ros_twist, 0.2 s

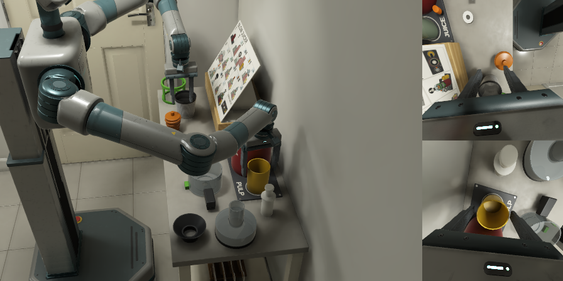R 708 -191 100, 0 0 -100, -99 -13 0, 106. L 467 219 159, 0 0 -100, -100 -4 0, 64. Base. Camera 354 -1388 1242, 11 77 -63, 99 -14 0

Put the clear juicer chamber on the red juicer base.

right_twist: {linear: {x: 0.001, y: 0.001, z: 0.019}, angular: {x: 0.00, y: 0.00, z: 0.00}}
right_gripper: {position: 0.106}
left_twist: {linear: {x: 0.000, y: 0.000, z: 0.000}, angular: {x: 0.00, y: 0.00, z: 0.00}}
left_gripper: {position: 0.064}
cmd_vel: {linear: {x: 0.000, y: 0.000}, angular: {z: 0.00}}
